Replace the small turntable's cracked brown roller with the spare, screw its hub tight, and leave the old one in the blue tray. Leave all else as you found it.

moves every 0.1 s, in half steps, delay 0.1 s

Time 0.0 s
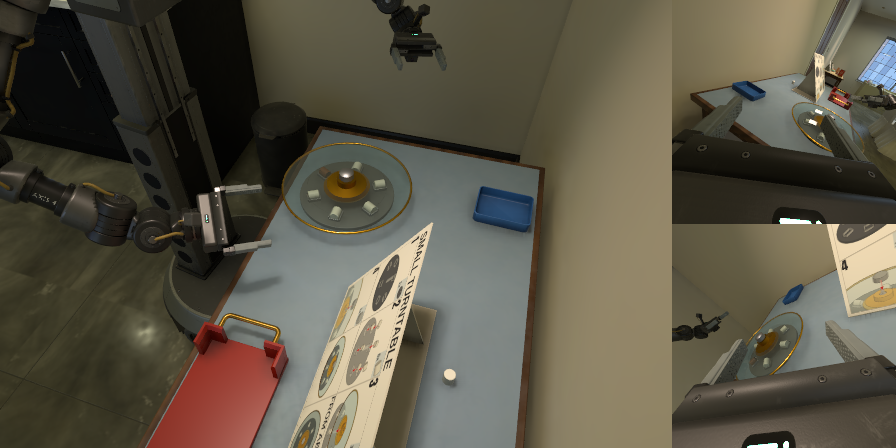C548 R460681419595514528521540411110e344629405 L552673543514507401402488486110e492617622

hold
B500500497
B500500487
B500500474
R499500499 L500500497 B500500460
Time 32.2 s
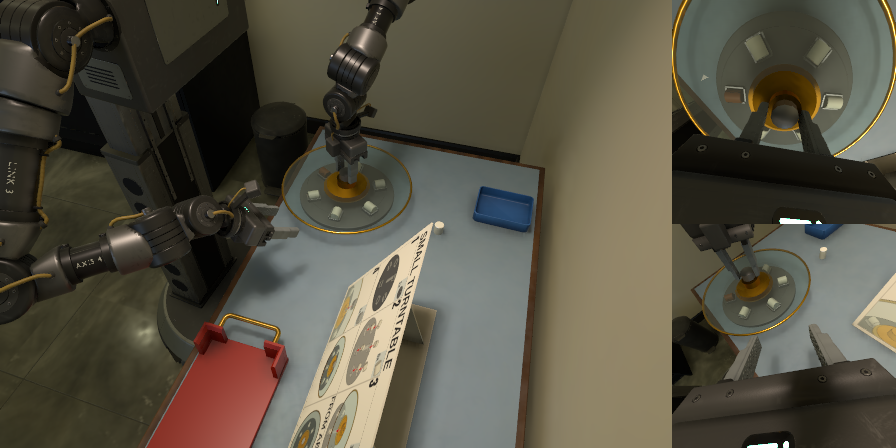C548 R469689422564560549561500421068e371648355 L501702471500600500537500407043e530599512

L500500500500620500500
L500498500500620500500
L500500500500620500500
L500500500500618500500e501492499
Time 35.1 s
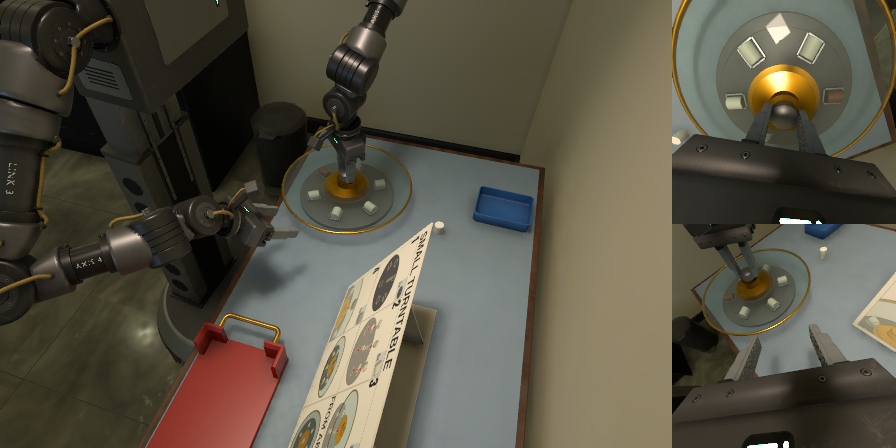C548 R469689422564560549561500421068e371648355 L501702470500600500441500581034e530599512

L500500503500380500500
L500500503500380500500e500518511
L500500503500380500500
L500500503500380500500
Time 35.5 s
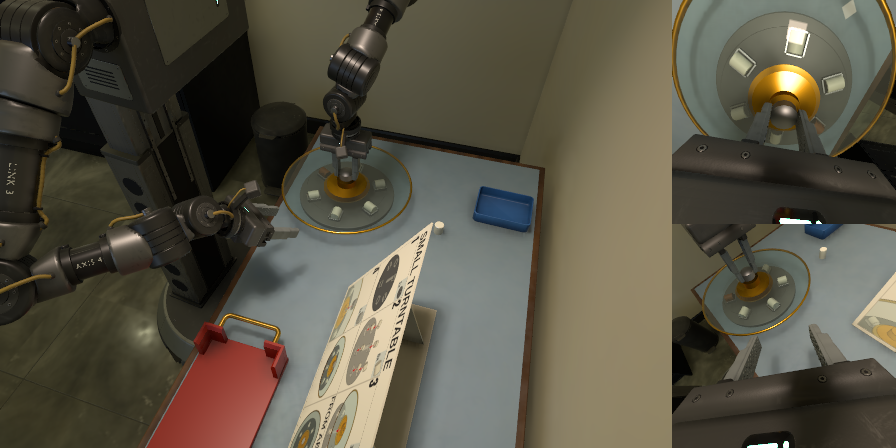C548 R469689422564560549561500421068e371648355 L501702470500600500401500513034e530603514

L499500501500380500500
L499500501500380500500
L499500501500380500500
L499500501500382500500e500504503
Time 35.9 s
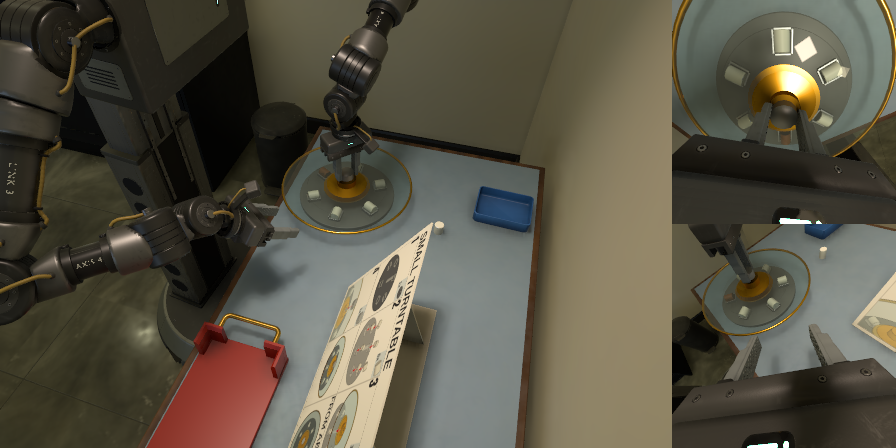C548 R469689422564560549561500421068e371648355 L501702470500600500422500437034e530608517

L499500501500380500500e501492499
L499500501500382500500
L499500501500380500500e500506506
L499500501500380500500e501496499
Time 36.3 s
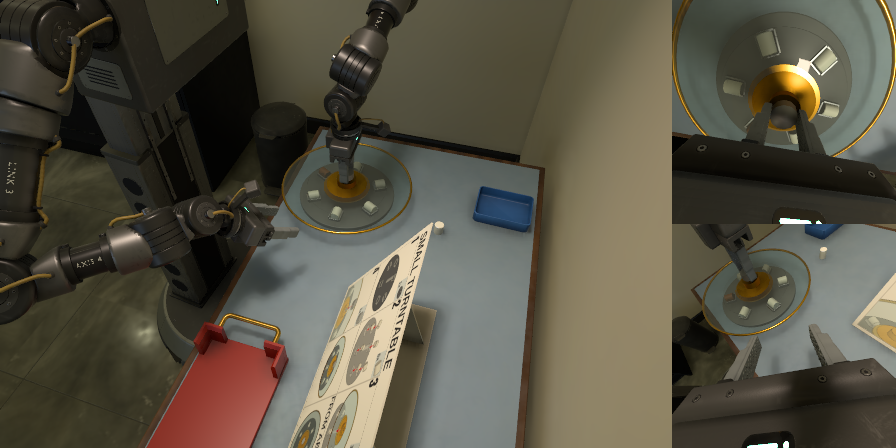C548 R469689422564560549561500421068e371648355 L501702470500600500481500402034e530607517

L499500501500380500500
L499500501500382500500e500502503
L499500501500380500500e501496501
L499500501500380500500
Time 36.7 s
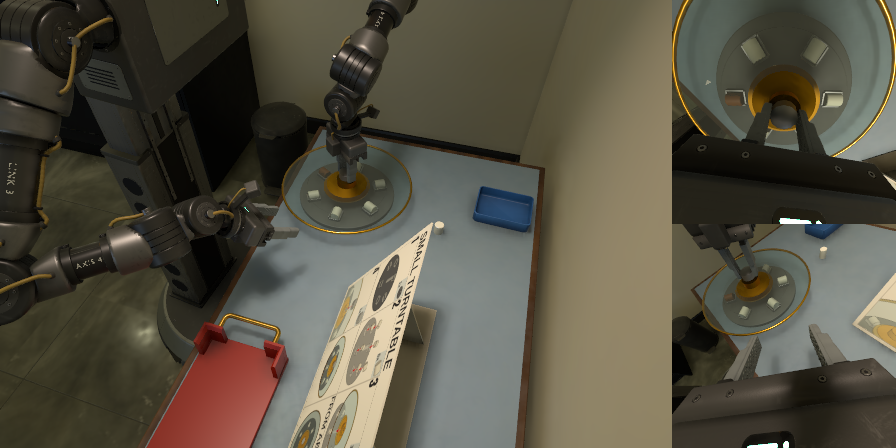C548 R469689422564560549561500421068e371648355 L501702471500600500558500418034e530608517

L499500501500380500500e500502500
L499500501500380500500e500496497
L499500501500384500500
L500500500500390500500e499508504
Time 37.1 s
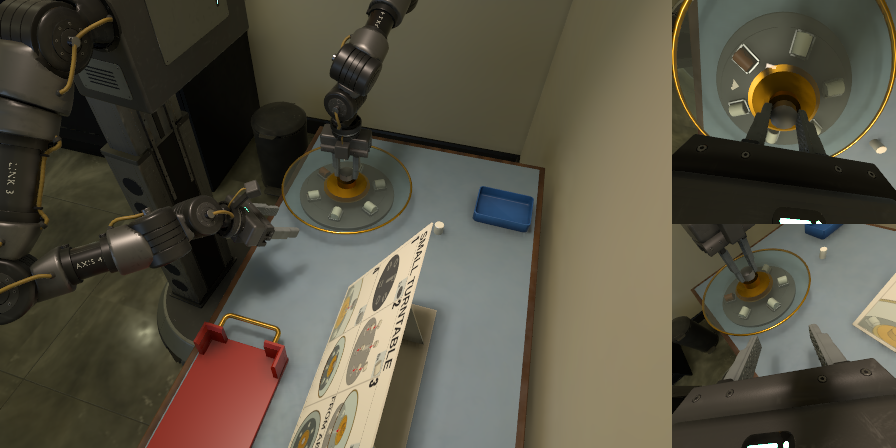C548 R469689422564560549561500421068e371648355 L501702471500600500600500495034e530607517

L500500500500402500500
L500500500500430500500
L500500500500458500510
L500500500500482500509
